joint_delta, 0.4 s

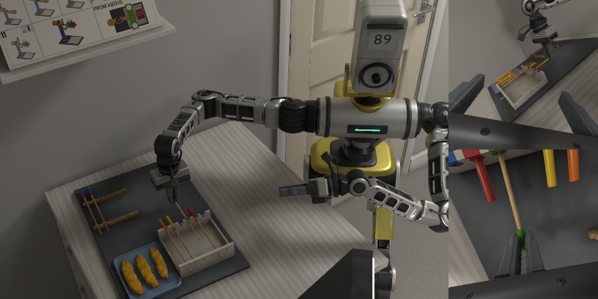R joints 101 109 -93 98 -93 99 -45, 249 -587 57, 0 0 -100, 55 -83 0, 8. L joints 54 4 -69 112 -138 35 -25, 316 -245 166, 10 -99 -12, -77 -1 -64, 110. Torso joints 306. Base. Camera 1477 -255 1258, -77 -10 -63, -10 99 -4

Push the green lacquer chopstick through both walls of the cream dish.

R497431487503513485573492 L500500500500500500500500 B500500500
